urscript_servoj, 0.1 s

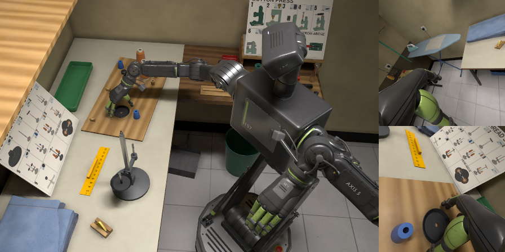R joints -23 51 41 72 77 -60 -43, 302 -664 35, -1 -1 -100, 100 -5 -1, 96, tips 15 -11 123, 24 105 125, 6 105 126, -10 40 66, -21 39 60. L joints 124 70 -75 129 98 -100 60, 342 256 448, 0 -1 -100, -100 0 0, 96, tips 15 12 123, 21 -106 124, 4 -106 125, -13 -107 122, -28 -104 102. Torso joints 468. Base. Camera 793 489 1311, -41 -52 -75, -80 60 2
servoj([-0.4053, 0.8985, 0.7107, 1.2598, 1.3414, -1.0508, -0.7427]) # right
rq_move(0) # right
set_thumb([0.015, -0.011, 0.123]) # right
set_index([0.024, 0.105, 0.125]) # right
set_middle([0.006, 0.105, 0.126]) # right
set_ring([-0.010, 0.040, 0.066]) # right
set_little([-0.021, 0.039, 0.060]) # right
servoj([2.1664, 1.2266, -1.3010, 2.2559, 1.7061, -1.7499, 1.0439]) # left
rq_move(0) # left
set_thumb([0.015, 0.012, 0.123]) # left
set_index([0.021, -0.106, 0.124]) # left
set_middle([0.004, -0.106, 0.125]) # left
set_ring([-0.013, -0.107, 0.122]) # left
set_little([-0.028, -0.104, 0.102]) # left
set_torso([0.468])
set_base([0.000, 0.000, 0.0000])

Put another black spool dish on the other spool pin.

servoj([-0.3943, 0.8867, 0.6952, 1.2459, 1.3384, -1.0350, -0.7591]) # right
set_base([0.000, 0.000, 0.0002])
